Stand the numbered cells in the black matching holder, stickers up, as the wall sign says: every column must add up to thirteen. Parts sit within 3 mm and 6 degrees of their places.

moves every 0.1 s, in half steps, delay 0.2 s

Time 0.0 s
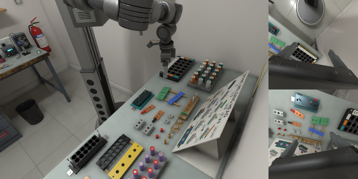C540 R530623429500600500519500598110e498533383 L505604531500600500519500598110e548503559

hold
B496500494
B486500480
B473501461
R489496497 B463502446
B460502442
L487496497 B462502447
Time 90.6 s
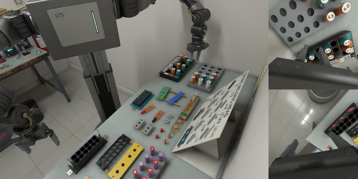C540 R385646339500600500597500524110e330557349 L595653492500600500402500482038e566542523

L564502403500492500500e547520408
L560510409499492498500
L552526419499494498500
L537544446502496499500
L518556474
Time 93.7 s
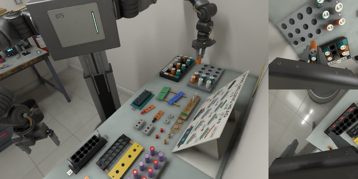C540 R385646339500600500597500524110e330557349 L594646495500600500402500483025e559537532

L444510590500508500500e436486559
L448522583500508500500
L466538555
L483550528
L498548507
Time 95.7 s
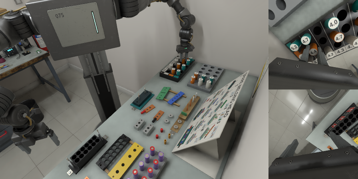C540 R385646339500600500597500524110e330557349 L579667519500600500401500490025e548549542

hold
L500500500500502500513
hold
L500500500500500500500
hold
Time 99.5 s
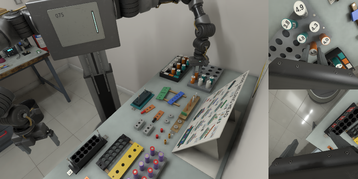C540 R386646339500600500597500524110e330557349 L588661469500600500400500506025e575546509

L450428551500492500500e450478582
L429458572500490500500e443476586
L419482583501488502500e440476581
L417498583501488502500e435484578
L417512583501488502500
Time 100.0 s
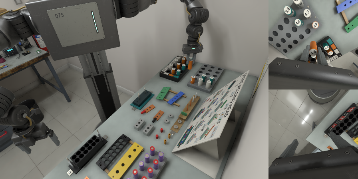C540 R385646339500600500597500524110e330556349 L574645482500600500400500500025e562539529

L431526567500490500500
L455548541
L480556518500498500500
L495546505e500534500
L501526502e501522502
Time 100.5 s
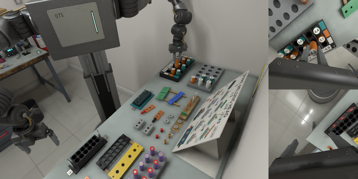C540 R385646339500600500597500524110e330557349 L560654496500600500400500493025e551542540

L500510500e501510502
hold
hold
hold
hold
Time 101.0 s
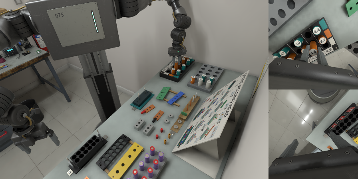C540 R385646339500600500597500524110e330557349 L560657496500600500400500493025e551545540

hold
L500510500
L500520500
L499532498
L500538500
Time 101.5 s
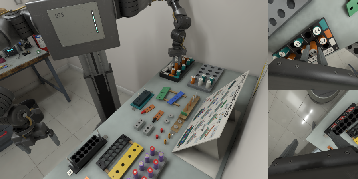C540 R385646339500600500597500524110e330557349 L560660496500600500400500493025e551547540

L500536500
L500526500
L500512500
L500504500
hold
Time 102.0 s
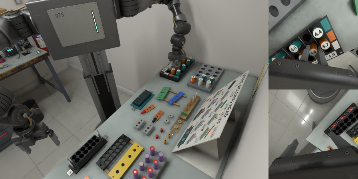C540 R385646339500600500597500524110e330557349 L560667496500600500400500493025e553552538

hold
hold
L500502500500500500513
Le495508504
hold
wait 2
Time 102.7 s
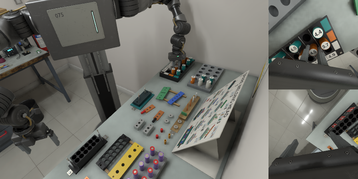C540 R385646339500600500597500524110e330557349 L560667496500600500400500493038e552553538

hold
L498484501
L498458501
L511438489
L533434468500502500500
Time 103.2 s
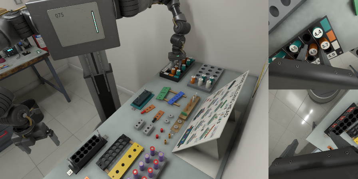C540 R385646339500600500597500524110e330557349 L560664496500600500400500493038e552550539

L555448445500504500500e541474462
L574474430501506502500e554498439
L584494421501508502500e563510428
L585500418500508500500e561510421
L583500419499508498500e555508420
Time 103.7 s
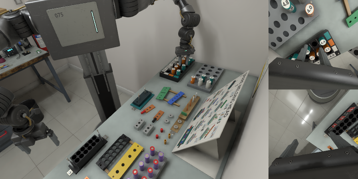C540 R385646339500600500597500524110e330557349 L574653483499600500400499497038e563545528

L581500419500508500500e550512418
L575510425500506500500
L567528436500506500500
L548546456
L525556478499502498500
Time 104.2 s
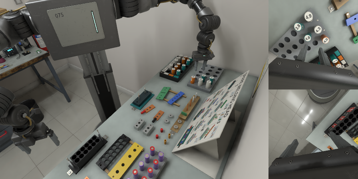C540 R385646339500600500597500524110e330557349 L594656464499600500400499503038e576547507

L505550496
L497538505
L497522503
hold
L500502500
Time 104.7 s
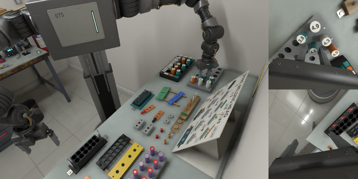C540 R385646339500600500597500524110e330557349 L597667461500600500400500504038e580549495

hold
hold
L500498500500500500462
hold
L500500500
hold
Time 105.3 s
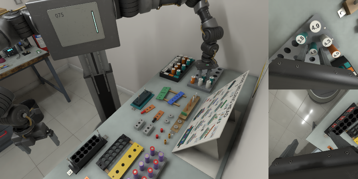C540 R385646339500600500597500524110e330557349 L598667461500600500400500504038e580549495

hold
hold
L498496501
L498480501e499490513
L500456500
L498424507
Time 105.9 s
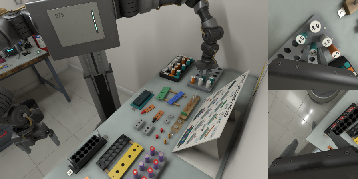C540 R385646339500600500597500524110e330557349 L597667461500600500400500504025e579548496

L494406514
L483416544500496500500
L471440575500490500500e455484591
L463468598500488500500e446486596
L461488604501488502500e443486593
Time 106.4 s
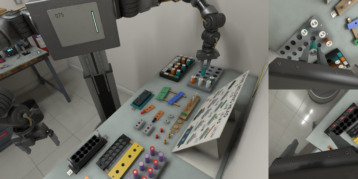C540 R385646339500600500597500524110e330557349 L595648467500600500400500502025e572543514

L460498609501488502500
L461502606500488500500
L461510604500488500500e435490572
L463520598500490500500
L473538566500492500500
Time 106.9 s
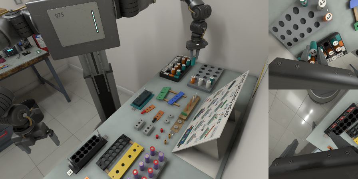C540 R385646339500600500597500524110e330557349 L585646493500600500400500491025e556539535

L487552535
L498550509
L502534501
L502516499
L498504501
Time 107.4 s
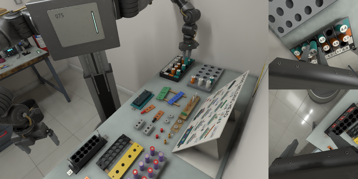C540 R385646339500600500597500524110e330557349 L580656505500600500401500487025e552544539

hold
hold
hold
Re500498500 L499510498e500512500
L499520498e501522498
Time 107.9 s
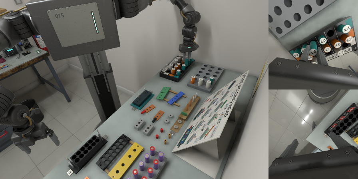C540 R385646339500600500597500524110e330557349 L580658505500600500401500487025e552544539

L500532500
L500536500
L500534500
L500526500
L500514500
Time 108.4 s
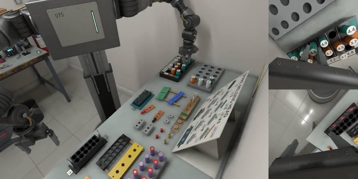C540 R385646339500600500597500524110e330557349 L580664505500600500401500487025e554550537

hold
hold
hold
L500502500500500500513
hold
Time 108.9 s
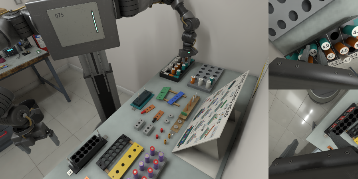C540 R385646339500600500597500524110e330557349 L580667505500600500401500487025e554551537

hold
hold
L500494500
L498474501
L501450496e494470508
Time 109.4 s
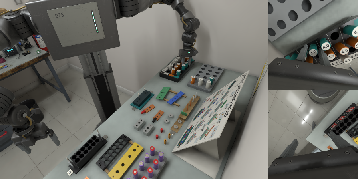C540 R385646339500600500597500524110e330557349 L580667505500600500401500487038e554551537

L510434476500498500500e504462499
L524434452500496500500e520470482
L537458425501494502500e542490457
L547484408501494502500e557508436
L551500399500492500500e563514422
